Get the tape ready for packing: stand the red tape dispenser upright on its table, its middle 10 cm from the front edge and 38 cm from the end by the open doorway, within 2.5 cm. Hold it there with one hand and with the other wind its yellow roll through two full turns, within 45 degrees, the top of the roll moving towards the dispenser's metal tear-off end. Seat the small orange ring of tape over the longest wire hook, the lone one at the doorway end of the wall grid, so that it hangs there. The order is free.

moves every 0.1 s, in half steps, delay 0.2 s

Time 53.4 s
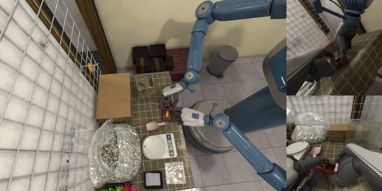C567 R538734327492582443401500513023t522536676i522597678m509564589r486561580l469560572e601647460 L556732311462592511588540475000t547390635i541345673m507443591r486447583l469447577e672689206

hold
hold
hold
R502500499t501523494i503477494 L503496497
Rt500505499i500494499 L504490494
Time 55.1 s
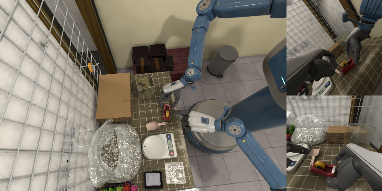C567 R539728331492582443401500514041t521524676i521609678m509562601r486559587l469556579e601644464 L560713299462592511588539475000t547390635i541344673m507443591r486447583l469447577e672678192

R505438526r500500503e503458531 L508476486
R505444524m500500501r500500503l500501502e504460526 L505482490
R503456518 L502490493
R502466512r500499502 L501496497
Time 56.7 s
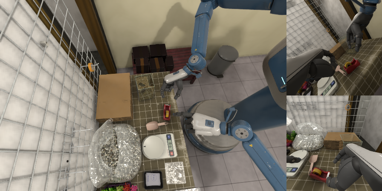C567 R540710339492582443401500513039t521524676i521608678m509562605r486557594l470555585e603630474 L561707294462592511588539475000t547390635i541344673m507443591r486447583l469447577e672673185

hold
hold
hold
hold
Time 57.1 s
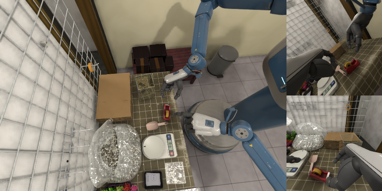C567 R540710339492582443401500513039t521524676i521608678m509562605r486557594l470555585e603630474 L561707294462592511588539475000t547390635i541344673m507443591r486447583l469447577e672673185

hold
hold
hold
hold
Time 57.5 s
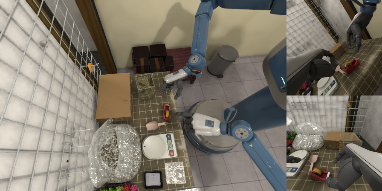C567 R540710339492582443401500513039t521524676i521608678m509562605r486557594l470555585e603630474 L561707294462592511588539475000t547390635i541344673m507443591r486447583l469447577e672673185

done
